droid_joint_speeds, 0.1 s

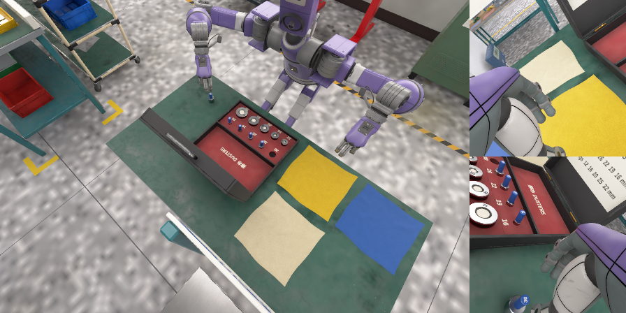R joints 130 73 -74 121 98 -69 5, 474 -207 119, 0 0 -100, 71 71 0, 41, tips 15 19 124, 23 75 125, 6 75 126, -10 40 66. L joints 133 98 -61 112 93 -87 15, 415 441 192, 1 0 -100, -100 0 -1, 40, tips 15 -19 124, 24 -74 125, 7 -74 125, -10 -40 66. Torso joints 266. Base. Camera 981 405 919, -33 -30 -89, -66 75 -1

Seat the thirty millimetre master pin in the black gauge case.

[-0.19, 0.07, -0.07, 0.09, -0.15, 0.19, -0.02, 0.67, 0.001, 0.012, 0.000, 0.000, 0.000, 0.000, 0.000, -0.014, 0.000, 0.000, 0.000, 0.000, 0.00, 0.00, 0.00, 0.00, 0.00, 0.00, 0.00, 0.59, 0.000, 0.000, 0.000, 0.000, 0.000, 0.000, 0.000, 0.000, 0.000, 0.000, 0.000, 0.000, 0.000, 0.000, 0.000, 0.00]
